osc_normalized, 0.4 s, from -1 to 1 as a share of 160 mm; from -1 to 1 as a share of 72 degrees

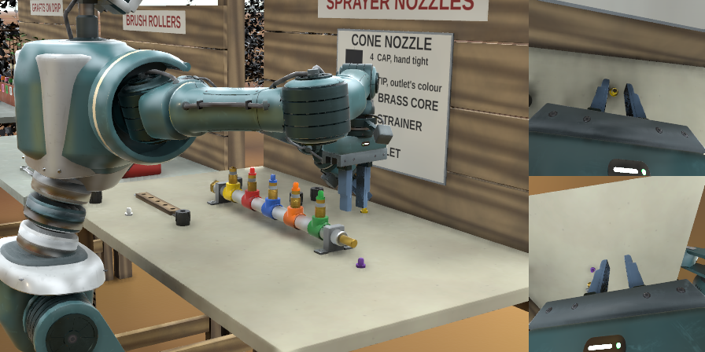R 382 -321 169, 0 0 -100, -99 -11 0, 28. L 755 111 49, 70 -11 -71, -15 -99 1, 28. Base. Camera -441 -1351 499, 52 83 -21, 85 -53 0

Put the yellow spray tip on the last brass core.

[0.000, 0.000, 0.000, 0.000, 0.000, 0.000, 0.49, 0.001, 0.001, -0.011, 0.000, 0.000, 0.000, 0.50, 0.000, 0.000, 0.000]
